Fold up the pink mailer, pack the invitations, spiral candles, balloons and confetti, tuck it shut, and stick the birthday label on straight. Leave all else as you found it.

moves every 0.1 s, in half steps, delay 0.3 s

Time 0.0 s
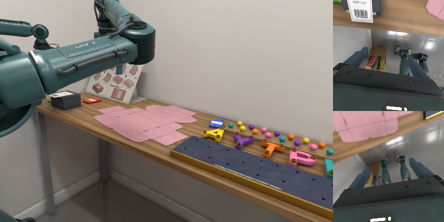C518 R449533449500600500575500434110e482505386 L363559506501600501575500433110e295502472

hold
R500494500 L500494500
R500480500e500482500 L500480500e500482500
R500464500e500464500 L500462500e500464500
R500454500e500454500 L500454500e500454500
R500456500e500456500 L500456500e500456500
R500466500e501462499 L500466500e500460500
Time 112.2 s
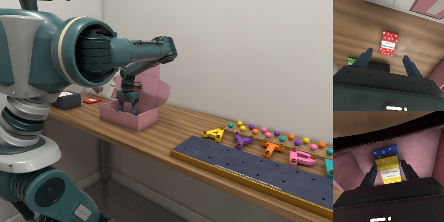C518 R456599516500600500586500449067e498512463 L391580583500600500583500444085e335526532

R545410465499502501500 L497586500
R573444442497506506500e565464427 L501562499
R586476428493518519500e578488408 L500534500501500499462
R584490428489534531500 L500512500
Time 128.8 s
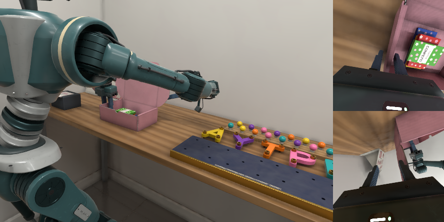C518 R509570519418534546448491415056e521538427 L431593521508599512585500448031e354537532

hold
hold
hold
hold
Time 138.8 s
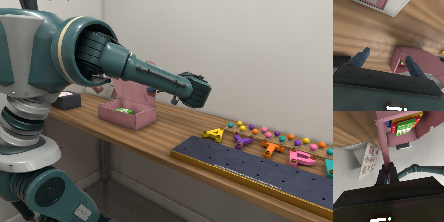C518 R481562520420534549448501414008e524540417 L425564565529594481580465451100e344524534

hold
hold
L484502493500502500500
L470502485500504500500
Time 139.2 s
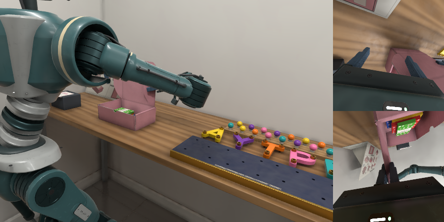C518 R481562519420534549448501414008e524540417 L431564563529594482580466451100e351524535

L466500472
L472500462
L482500452
L492502445
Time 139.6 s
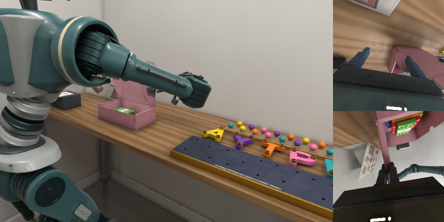C518 R481562519420534549448501414008e524540417 L427565561529594482579466450100e347525534

L508500443
R500498503500504500495 L520500444e501496501
L526500444
R497500503504502499500 L525500446
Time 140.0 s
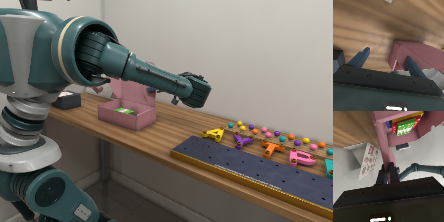C518 R481562519419534548449501414009e524540417 L423565551529594482580466450099e339526533

R494500497513504493500 L512502453
R491502489522506485500 L501506465
R487502482529506481500 L492512470
R486504480532504478500 L488520472
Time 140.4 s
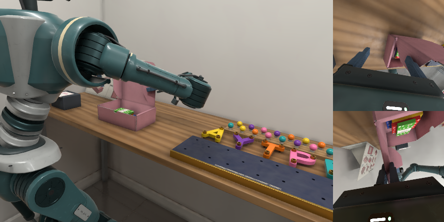C518 R480562519419534548450503413008e524540417 L428565541529594482580466450099e340526533

R486508480534502477500 L485524475
R486508480535502478500 L485528475
R484510479535502478500 L485530478
R484512479534500477500 L487532479
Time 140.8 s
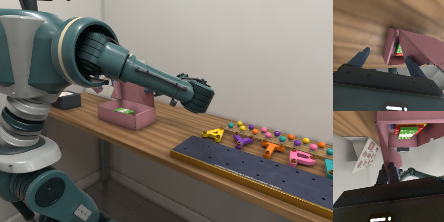C518 R478563514425534556450527417008e525541409 L426568535529594482579466450100e337528533

R486514480532500478500 L490532482
R486516483532500478500 L490532485
R487516485529500481500 L491530486
R488514486525500483500e494508477 L493522490
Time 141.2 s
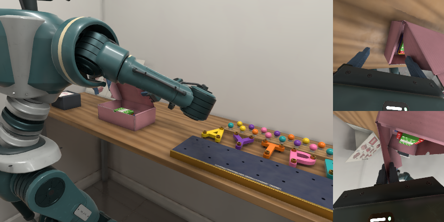C518 R475565510430530565456553427008e524544401 L423574530529594482579465450100e333530531

R491508492515500490500 L484494502
R497504497 L478460515
L476424519501500501500
L480404514503500503460
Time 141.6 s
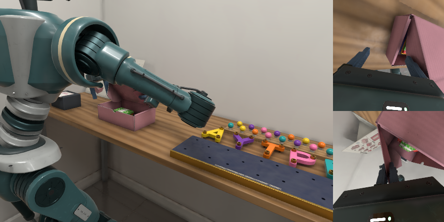C518 R473568507434525570463571440008e523547395 L421579528529594481579466450100e331532530

L489396509507500507460
L501398499512500511460e531446516
L527412478514500514460
L549432458514500514500
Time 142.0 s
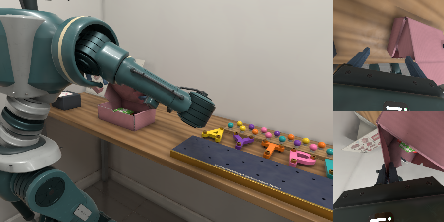C518 R473569507434525570464572440008e523547394 L416563531528595483580468449095e328527530

L566454444516500512500
L572470437516498512500
L577480435514498514500
L578486436514500514500
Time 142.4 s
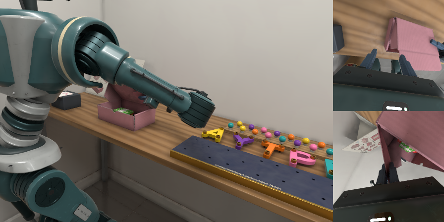C518 R472569507434525570464571440008e523547394 L423546525519598493582480447059e339517534

L580502438514500511500e611452480
L578516442511500508500e599454473
L566522455507500504500e577476475
L548522468e555498481
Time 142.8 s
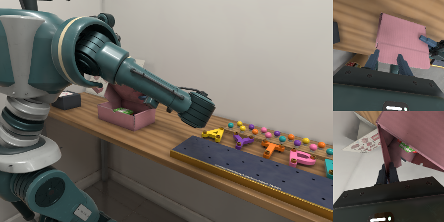C518 R472569507434525570464571440008e523547394 L439542511509600504584495446051e364509534

L525514485
hold
L500500500
hold
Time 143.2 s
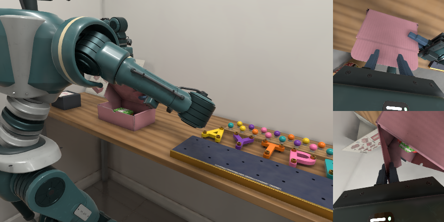C518 R472569507434525570464571440008e523547394 L452546503505599509584500446051e381503529

L499502499
L491518486
L484536476
L484546473
L485550478
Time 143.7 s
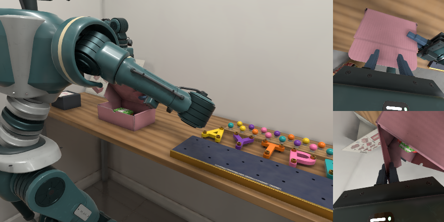C518 R472569507434525570464571440008e523547394 L452546503506599509584500446051e382504529

L487556479
L488556483
L494550494
L504544507
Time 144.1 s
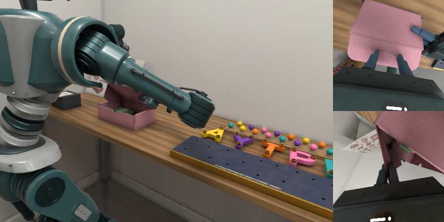C518 R472569506433526570465572440008e523547394 L449554498506599509584500446051e381508530

L509538517
R501490501501502504500 L510534518
R494500494511500497500 L506534511
R488514486520498488500 L501536504
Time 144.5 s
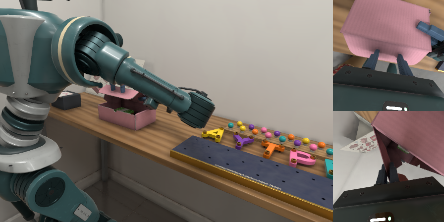C518 R472570506434527570466573440009e523547394 L449563497507599509584499446050e381513530

R487522482525496483500 L497538497
R487524482528496483500 L494538494
R487526485527496484500 L494538494e501510499
R488524486524496484500 L496536496e501510499
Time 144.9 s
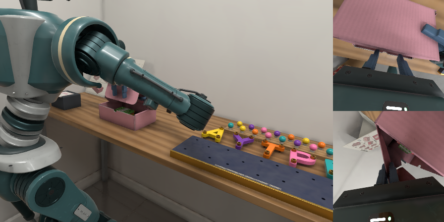C518 R472570506436523573467578447008e522549392 L450570499506599508584499445051e381516530

R490524487522496485500 L499532499
R491522489520496486500 L499524499
R491516492511496491500 L496500493
L493470487
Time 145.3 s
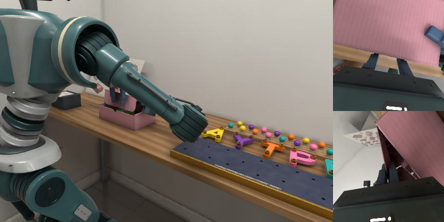C518 R471574504438516577478590463008e517555388 L449577497506599508584500445051e381520530

L499442499
L509432517
L526456542
L538486559
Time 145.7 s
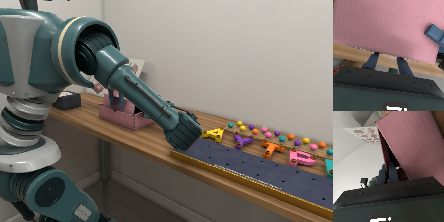C518 R470576503439513578484594471008e514560386 L447578495506599508584500445051e381520530

L530514546
R499504499501500499514 L517526525
R497504497501500499510 L506522508
hold
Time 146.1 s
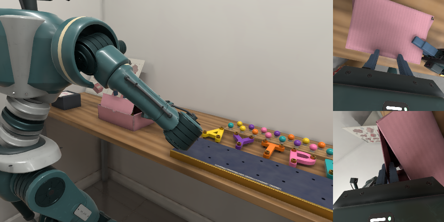C518 R470576503438513578484594471008e514559386 L452569502506599509584500446051e381516530

hold
R506498497
R524492473
R543484447
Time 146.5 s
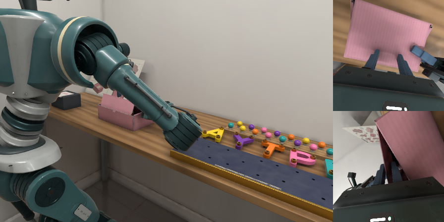C518 R470577502438513578484594471018e514560385 L454572505506599509584500446051e382518530

R553482431
R551480435500498500500e499462438 L499506499
R532478458494494492500e511458466 L496518493
R511474483488490483500 L491532486
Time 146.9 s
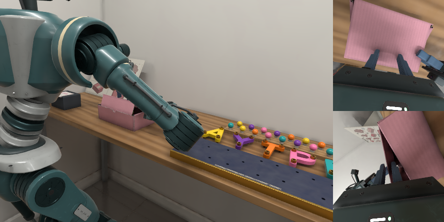C518 R474575497438513578484594471018e514557380 L454572506506599509584500446050e382518530

R500470497485490478500 L487538482
R501472499484490476500 L488538483e497512500
R501472499484490476500 L494536489
R503470497484490476500 L497534494
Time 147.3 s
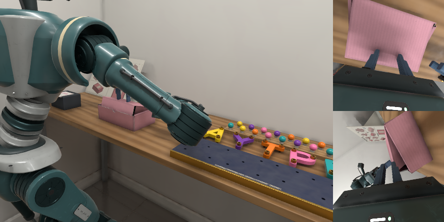C518 R481570488437520575491594467018e517547372 L453576504506599509584500446051e381519530

R501470496485490478500 L499528499
R501472496486492480500 L499520499
R501484499490494487500 L500514500
R501496501
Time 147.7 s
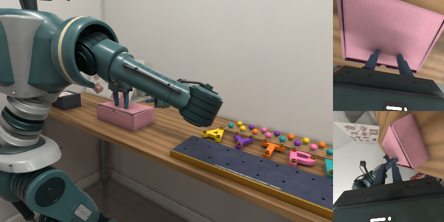C518 R481564487437539567510590457018e522537376 L452583502506599509584500446051e381522530

hold
hold
hold
hold
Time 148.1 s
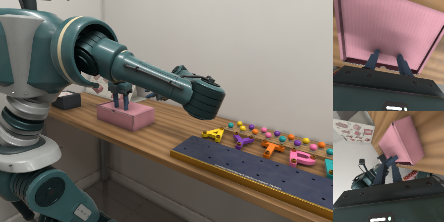C518 R481560487438550561521585451018e524535378 L452584502506599509584500446050e381523530

R501500501
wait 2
L500482500500500500476
L500450500501502501500
R501500501 L499418507511518500500
L493412516523536502500
R500500500 L475432537530550504500
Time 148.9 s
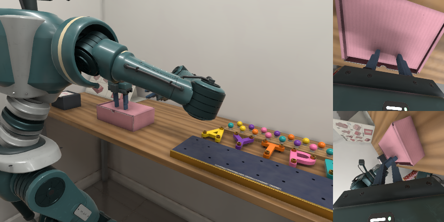C518 R481561487438550561521585451018e524535378 L452582502506599509584500446043e381523530

L458462554534554505500e456452513
L447490569535556504500e437466517
L446506570535556504500
L446514570535556504500
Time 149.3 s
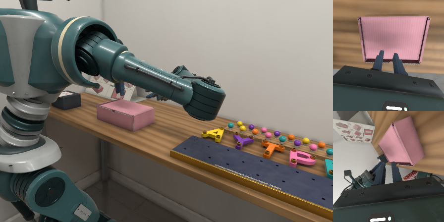C518 R482561487438550561521585451018e524535379 L448566507508597524566513426026e380512531

R500496500500500497540 L446514567537556505500
R503476500491500489540 L446514567537556505500
R513458501480500478538 L446512567534556505500
R548466511471500467500 L449512567534556505500e385496492
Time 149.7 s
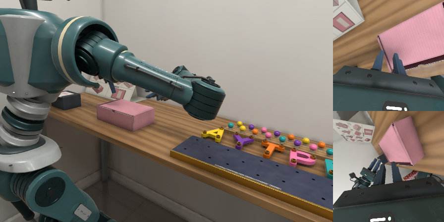C518 R482560487438550561521585451018e524535379 L437567522519588543531536412026e364507534

R587488520464500460500 L449514567535556504500
R609508525461500457500 L449514565535556504500
R614520526461500457500 L447514563535558504500
R615524525462500455500 L449514562537558505500
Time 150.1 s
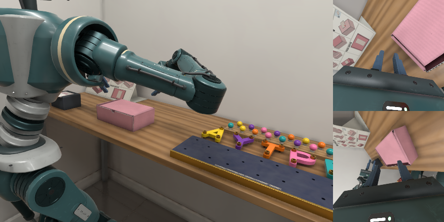C518 R488554488449569552536571439054e526533385 L426570536537577553494559419026e342507534

R611524524464498457500 L450514557534554505500
R591518521474498469500 L458510546527544504500
R565514516487500485500 L468508533521534501500e448514464
R537508508 L483504517513518501500e474514481
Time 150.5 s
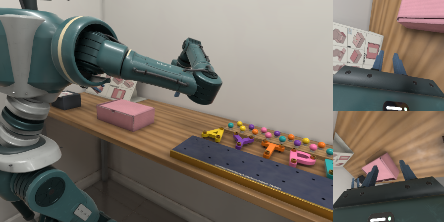C518 R512558494475592529553538424060e528532404 L415573549556564552463576447026e317510526

Le494506494
L501498501500500500500
R500502500500500500500
hold
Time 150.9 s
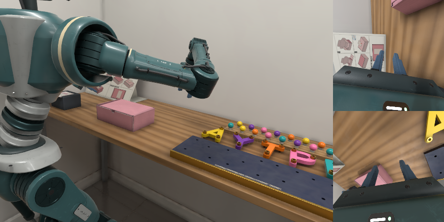C518 R524560497485597521557526422060e527530414 L409574555565559548452581466026e305513518

B499500501
B495501509
B487502524
B478503542
B470504556
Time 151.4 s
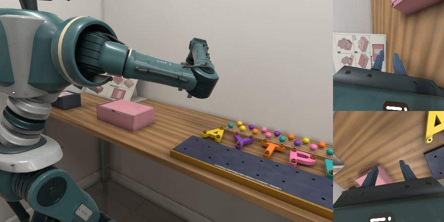C518 R524560497485597521557526422060e527530414 L409574555565559548453581465026e305512518

B465504565
B462504568
B463504567
B467504560
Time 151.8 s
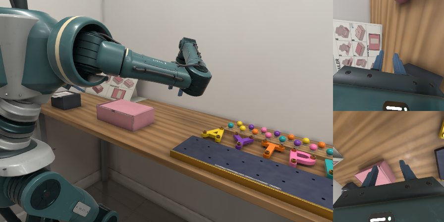C518 R509560504483597519565526428060e522530421 L389574549560559555457581460026e290512501

B474503549
B483502534
B492501517
hold
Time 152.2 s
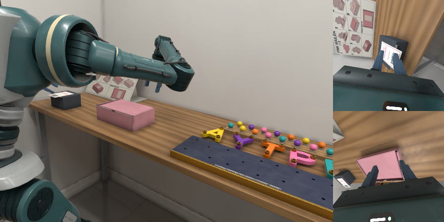C518 R482560511479597515577526442060e510530433 L355574532548559565465581453026e267512466

hold
hold
hold
hold
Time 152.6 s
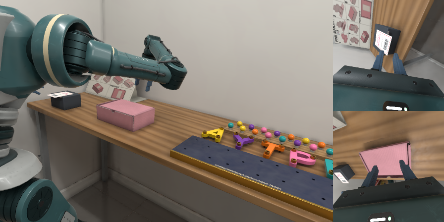C518 R473560512479597514581526447060e506530436 L345574525544559568468581451026e261513454

hold
L506522511507500496500
L512542525515500490500
L525548541517500488500
L532536550517498488500
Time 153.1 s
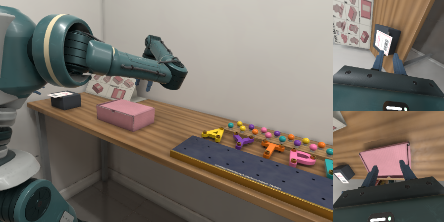C518 R473560512478597514581526447060e506530436 L346574526544559568468581451026e261512455

L532520548
L523508534506500497474
L513500518
L503500506500500500500
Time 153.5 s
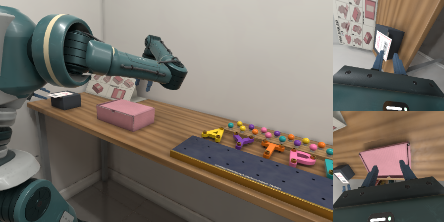C518 R473560512478597514581526447060e506530436 L350582534547548574474588460026e266522460

hold
L500500500
hold
L496518496
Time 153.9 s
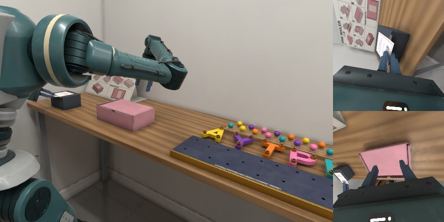C518 R473560512478597514581526447060e506530436 L353583538548545575475589462006e269524464

L493516490
L487510479
L474494461
L465472447
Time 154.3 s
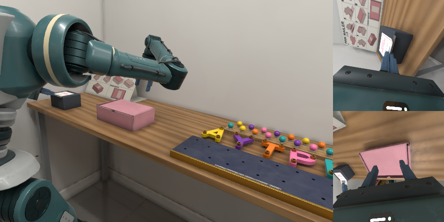C518 R473560512478597514581526447060e506530436 L353581539548543576476590464000e268524464

L474444461
L487430479
L494432489
L496444493e488470483
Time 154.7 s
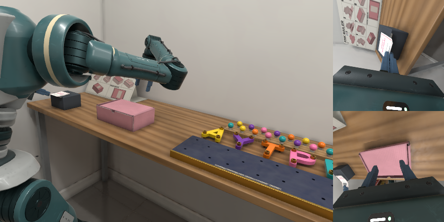C518 R473560512478597514581526447060e506530436 L349579533548545576476590462000e264522458

L497468497
L500488500
hold
L500500500
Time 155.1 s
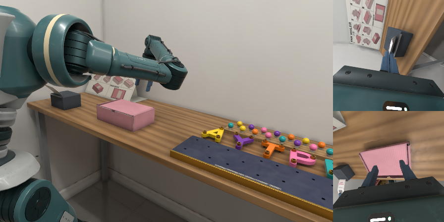C518 R473560512478597514581526447060e506530436 L347565529548545575475589462000e260515452

R496500504 L504500499
R475510529 L530498492501500499500
R456520552 L559498485503500497500
R463518542 L589498477504500496500e544508567
